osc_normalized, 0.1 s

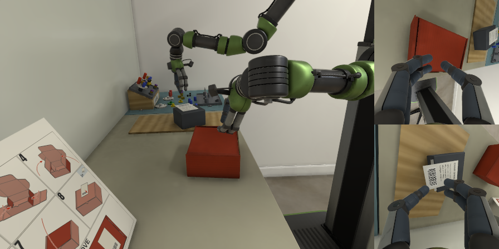R 616 -357 163, -11 36 -93, -27 88 38, 29, tips 0 -24 146, 12 23 147, -12 22 146. L 529 150 162, 24 -50 -83, -15 -86 48, 16, tips 0 17 145, 12 -16 147, -12 -16 147. Base. Camera 680 761 399, -7 -93 -35, -99 9 -6

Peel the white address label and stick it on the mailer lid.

[0.002, 0.003, -0.059, 0.028, 0.007, 0.000, 0.55, 0.000, 0.000, 0.000, 0.000, 0.000, 0.000, 0.000, 0.000, 0.000, 0.000, 0.000, 0.000, 0.000, 0.000, 0.000, 0.75, 0.000, 0.000, 0.000, 0.000, 0.000, 0.000, 0.000, 0.000, 0.000, 0.000, 0.000, 0.000]
